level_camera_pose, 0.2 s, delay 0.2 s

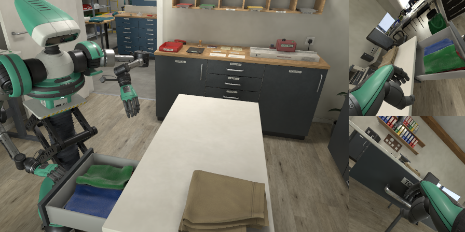R -495 845 909, 60 78 -15, 76 -62 -18, 27, tips 15 26 124, 21 68 125, 4 68 125, -13 68 121, -27 70 109. L -214 588 1129, 13 99 -3, -29 7 95, 41, tips 15 -19 124, 21 -74 125, 4 -75 125, -12 -75 122, -27 -77 109. Base. Camera 1520, 1 47 88, 100 -2 0
R376711477560578485576438482027t500500500i500500500m500500500r500500500l500500500 L446647532513599497471507595041t500500500i500500500m500500500r500500500l500500500 B500500500

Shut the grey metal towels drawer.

R377713477560578485576438482028m500502501 L447647532513599497471507595041i500499501m500499500r500501500l500501500
